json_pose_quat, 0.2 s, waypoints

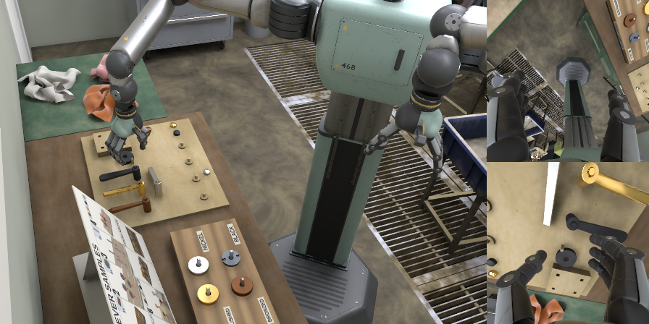R 272 -640 92, 0 -1 -100, 87 -50 0, 68, tips 0 -44 145, 23 42 147, 0 42 147, -23 42 146. L 394 116 428, 0 0 -100, 0 -100 0, 126, tips 0 76 145, 23 -74 147, 0 -74 147, -23 -74 147. Base. Camera 1307 -10 1160, -71 -18 -68, -31 95 6
{"right": {"position": [0.272, -0.640, 0.092], "rotation": [0.001, 0.866, 0.500, -0.003], "gripper": 0.068, "thumb": [0.000, -0.044, 0.145], "index": [0.023, 0.042, 0.147], "middle": [0.000, 0.042, 0.147], "ring": [-0.023, 0.042, 0.146]}, "left": {"position": [0.394, 0.116, 0.428], "rotation": [0.000, -1.000, 0.000, 0.001], "gripper": 0.126, "thumb": [0.000, 0.076, 0.145], "index": [0.023, -0.074, 0.147], "middle": [0.000, -0.074, 0.147], "ring": [-0.023, -0.074, 0.147]}, "base": [0.000, 0.000, 0.000]}

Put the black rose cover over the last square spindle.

{"right": {"position": [0.245, -0.671, 0.078], "rotation": [0.002, 0.882, 0.471, -0.005]}}
